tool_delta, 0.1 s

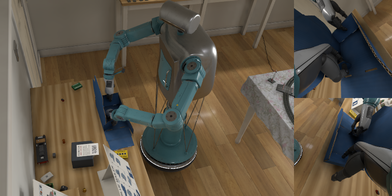R -133 1395 1378, 0 96 27, -5 27 -96, 46, tips 15 0 125, 15 79 125, 6 44 73. L -121 1424 1178, -12 99 -3, 63 5 -77, 0, tips 19 -36 106, 19 -50 107, 7 -45 60. Base. Camera 1453, 5 71 70, 100 -7 0

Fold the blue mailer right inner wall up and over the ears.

R496505503504499489496t500504500i500495500m500500499 L501503511499502501501t501484491i503512491m500501502 B500500500
